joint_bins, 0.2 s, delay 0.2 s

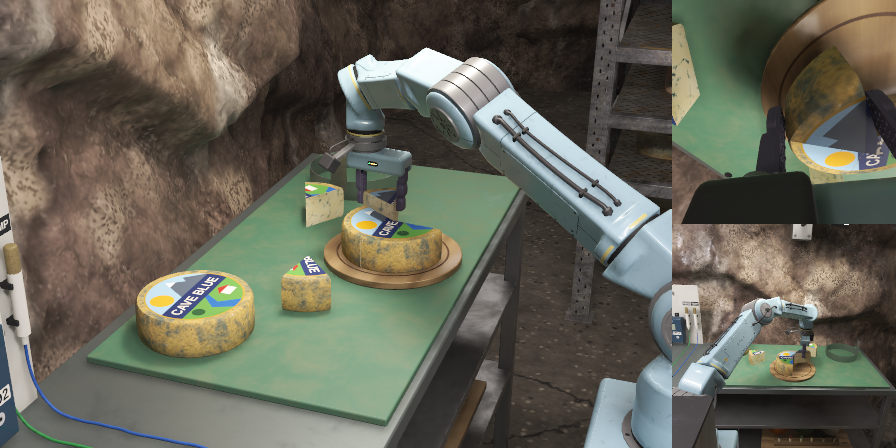R joints 22 60 -31 52 3 88 24, 623 -381 92, 0 1 -100, -99 14 0, 62. Torso joints 516. Camera 100 1099 733, 33 -85 -40, -93 -36 -1

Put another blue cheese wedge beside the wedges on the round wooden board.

127 128 128 131 130 124 129 191 128
